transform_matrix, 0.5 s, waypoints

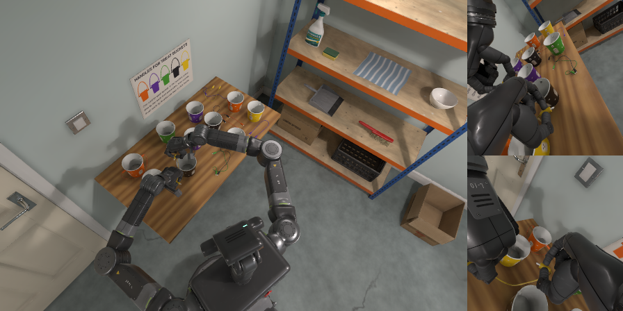R 609 -93 1039, 5 14 -99, 70 70 13, 0, tips 18 36 106, 19 54 108, 6 45 63, -10 43 56, -22 41 51. L 505 -43 996, 0 -8 -100, -49 87 -7, 0, tips 18 -36 106, 19 -54 108, 7 -45 63, -10 -43 56, -22 -42 51. Base. Camera -36 133 2143, 38 -36 -85, -60 -79 7
right matrix: -0.713 0.700 0.045 0.609 0.698 0.702 0.140 -0.093 0.066 0.131 -0.989 1.039; gripper: 0.000; thumb: 0.018 0.036 0.106; index: 0.019 0.054 0.108; middle: 0.006 0.045 0.063; ring: -0.010 0.043 0.056; little: -0.022 0.041 0.051
left matrix: -0.874 -0.487 0.005 0.505 -0.485 0.870 -0.082 -0.043 0.036 -0.074 -0.997 0.996; gripper: 0.000; thumb: 0.018 -0.036 0.106; index: 0.019 -0.054 0.108; middle: 0.007 -0.045 0.063; ring: -0.010 -0.043 0.056; little: -0.022 -0.042 0.051
base: 0.000 0.000 0.000

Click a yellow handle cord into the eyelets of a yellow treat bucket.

right matrix: -0.620 0.784 -0.022 0.577 0.774 0.616 0.145 -0.136 0.127 0.072 -0.989 1.037; thumb: 0.020 0.048 0.101; index: 0.022 0.039 0.097; middle: 0.006 0.045 0.064; ring: -0.010 0.042 0.056
left matrix: -0.540 -0.823 0.175 0.563 -0.839 0.510 -0.192 0.031 0.069 -0.250 -0.966 1.033; gripper: 0.001; thumb: 0.019 -0.050 0.098; index: 0.022 -0.040 0.098; middle: 0.006 -0.045 0.063; ring: -0.011 -0.042 0.057; little: -0.021 -0.041 0.052
